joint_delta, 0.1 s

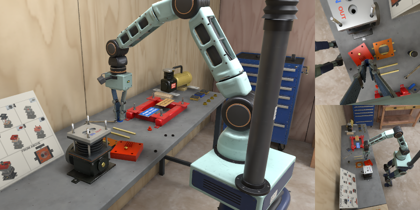R joints -11 27 -4 96 2 56 84, 533 66 172, 1 -1 -100, 98 21 1, 10. Torso joints 396. Base. Camera -294 757 605, 62 -70 -34, -74 -67 2

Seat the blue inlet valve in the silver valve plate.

R459479506476497547548491 B500500500
